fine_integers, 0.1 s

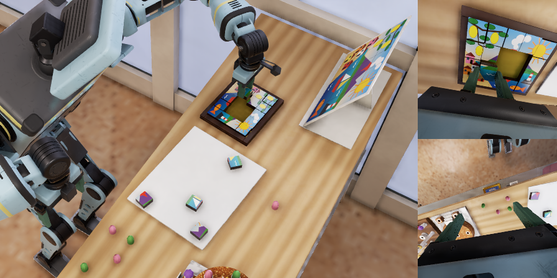R 357 -244 224, 0 0 -100, 0 100 0, 110. L 457 460 58, -1 0 -100, -2 -100 1, 35. Base. Camera 1023 -700 1579, -29 50 -81, 82 57 5
35689,-24371,22354,1,-31416,-4,11000,45673,46001,5822,31364,-368,-109,3499,0,0,0

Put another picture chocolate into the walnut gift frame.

35686,-24371,22353,8,-31417,-5,11000,45673,46001,5622,31363,-355,-104,3088,0,7,0
